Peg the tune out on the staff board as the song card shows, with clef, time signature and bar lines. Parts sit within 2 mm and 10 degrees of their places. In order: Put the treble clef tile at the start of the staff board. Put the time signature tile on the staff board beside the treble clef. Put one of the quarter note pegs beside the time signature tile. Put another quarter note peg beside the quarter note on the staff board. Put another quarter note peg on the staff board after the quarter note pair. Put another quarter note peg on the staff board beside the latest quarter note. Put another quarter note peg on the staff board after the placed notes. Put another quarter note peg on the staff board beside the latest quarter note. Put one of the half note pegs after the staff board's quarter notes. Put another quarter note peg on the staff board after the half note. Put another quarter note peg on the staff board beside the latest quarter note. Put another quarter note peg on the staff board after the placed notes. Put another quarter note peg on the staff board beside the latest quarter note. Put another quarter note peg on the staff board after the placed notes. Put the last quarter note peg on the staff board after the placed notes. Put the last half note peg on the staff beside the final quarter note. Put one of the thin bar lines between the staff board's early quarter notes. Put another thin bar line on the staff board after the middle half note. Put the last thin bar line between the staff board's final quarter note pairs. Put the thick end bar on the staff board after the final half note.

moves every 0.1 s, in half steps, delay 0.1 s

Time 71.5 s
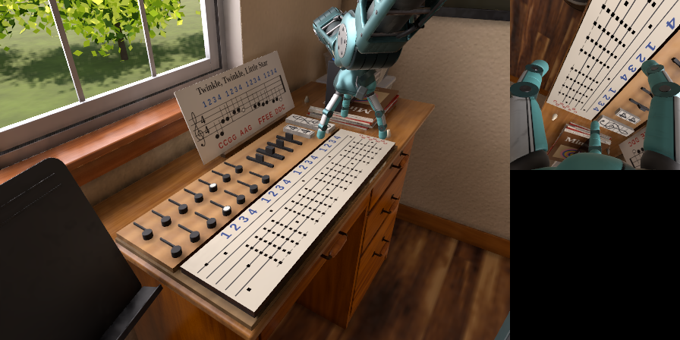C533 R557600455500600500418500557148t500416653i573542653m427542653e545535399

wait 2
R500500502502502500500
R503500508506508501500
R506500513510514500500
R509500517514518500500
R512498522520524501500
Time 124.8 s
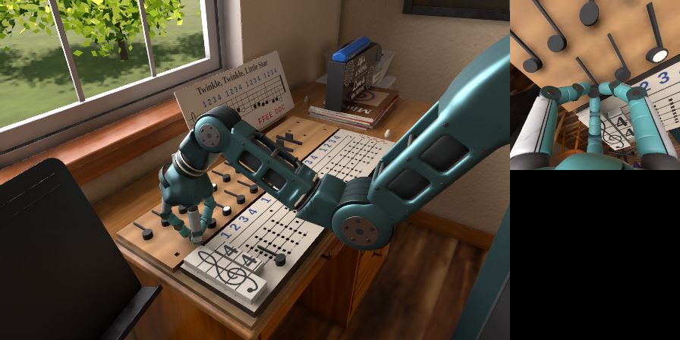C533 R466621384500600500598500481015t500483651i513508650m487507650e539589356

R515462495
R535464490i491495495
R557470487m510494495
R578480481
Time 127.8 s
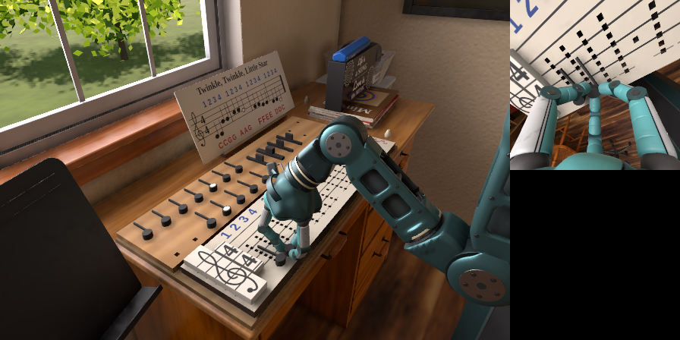C533 R513622373498600500598502483015t500483651i513508650m487508650e578598338

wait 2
R500502500t500505497i494496497m506496496
Rt500501499i499499499m502499499
Rt500499500i501500500m499500500
Rt500499500i501501500m499501500
Rt500498500i502501500m498501500
R500498500t500498500i502501500m498501500
R500486500t500497500i502501500m497501500
R498472500t500497501i503502501m496502501
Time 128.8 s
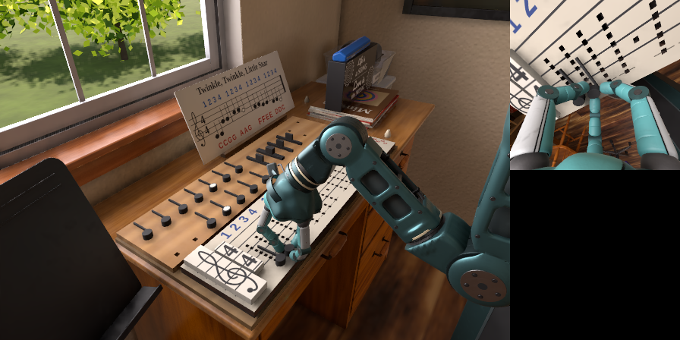C533 R513622373498600500598502483021t500480651i516509650m484509650e578599338

R492464501500498500500t500497501i504502501m496502501
R482462503t500497502i504502502m496502502
R461464508500496500500
R439470512i502501501m498501501
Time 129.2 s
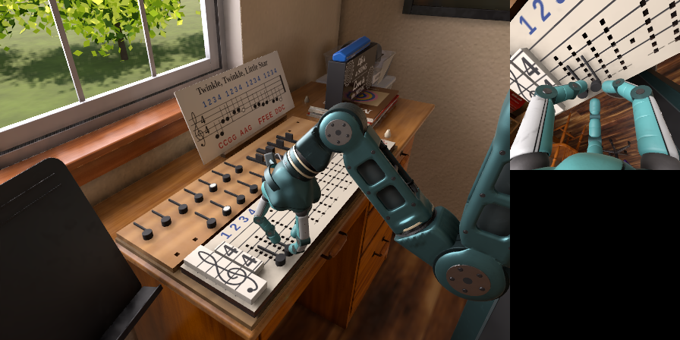C533 R511615373498600500599502484030t500476652i520511652m480512652e570598343

R417482516500496498500t500499500
R402494518
R396498519500498500500
R396500519500498500500
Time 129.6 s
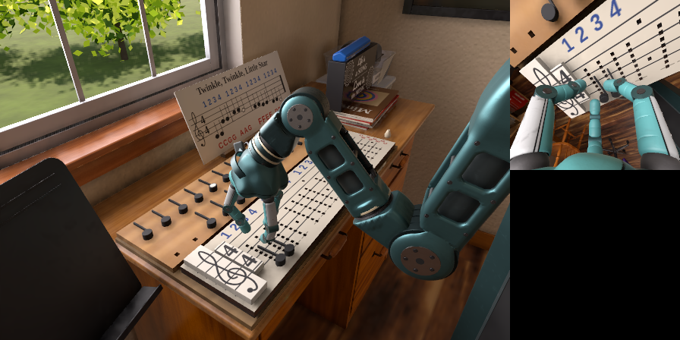C533 R496612376499600500599501486032t500475653i521512652m479512652e558596349

R396500521500496502500
R396500521500496502500
R396500521
R396500519500498500500
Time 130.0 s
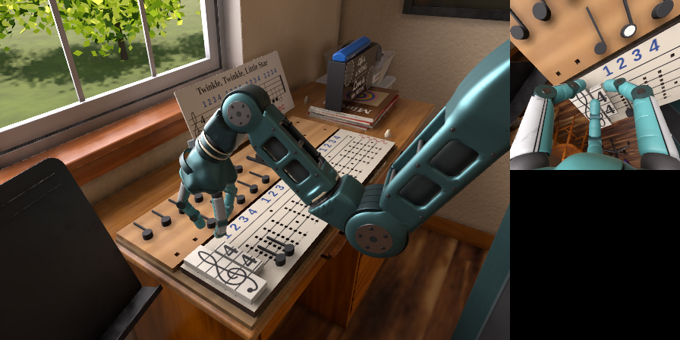C533 R475612380500600500599500488033t500475653i521512652m479512652e542590355

R396500519500496500500
R398502521
R408510519502496502500
R425520514
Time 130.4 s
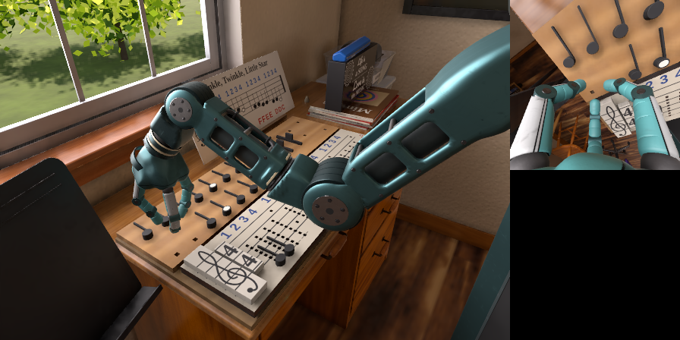C533 R451612385501600499600499490033t500475653i521512652m479512652e523578361

R449526510500498502500
R473526507500498502500
R490522504
R498516500
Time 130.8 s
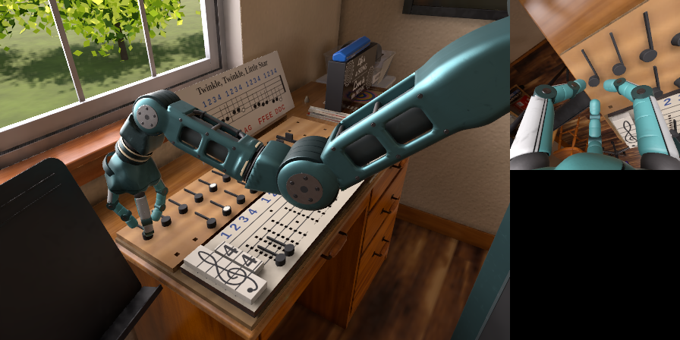C533 R442616386501600500600499492033t500475653i521512652m479512652e519573362

R500510500
R500506500
hold
hold
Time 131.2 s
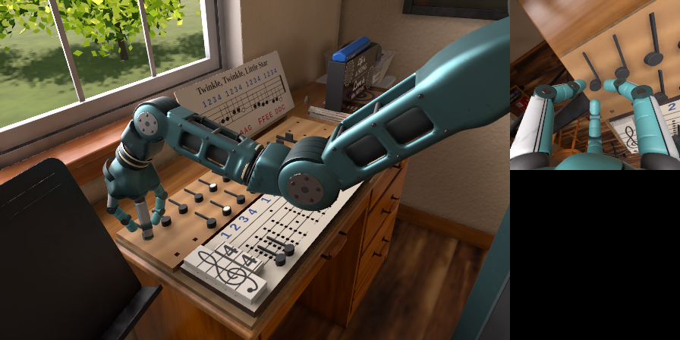C533 R441619387500600500600500492033t500475653i521512652m479512652e519574362

hold
R500514502t500503500i498499500m502499500
R499526504500502500500t500509500i493496500m507496500
R500524502t500502499i498499499m502499499
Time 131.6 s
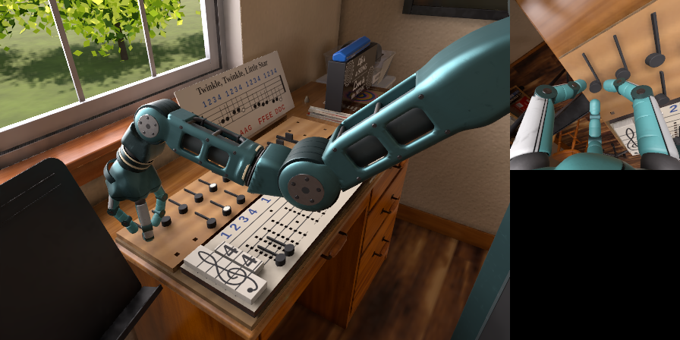C533 R441621387500600500600500492027t500479653i519511652m481511653e519574362

Rt500506498i493496497m508495497
R500500500t500504500i497498500m503498500
Rt500503501i498499501
Rt500499500i501501500m499500500
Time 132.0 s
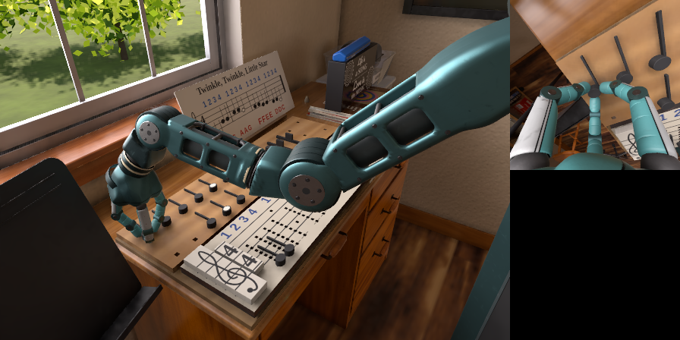C533 R441622387500600500600500491018t500483653i515509652m485509652e520574362

Rt500503497i495497496m506496496
R500488500t500508495i489494494m512493493
R502474500t500510495i488493494m512493493
R508462501
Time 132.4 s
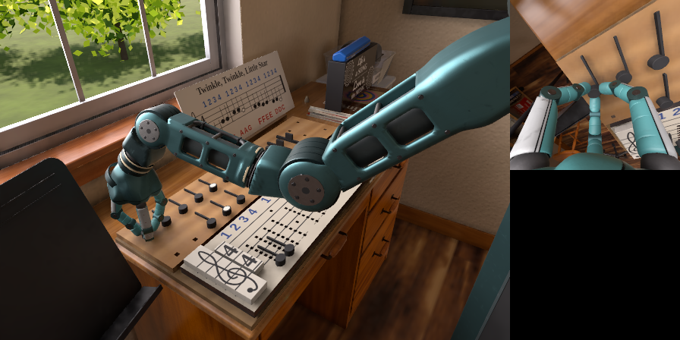C533 R441621387500600500600500492015t500484651i514508650m487508651e519574362

R518462499i490494495
R542464499
R569470499500498500500
R593482499
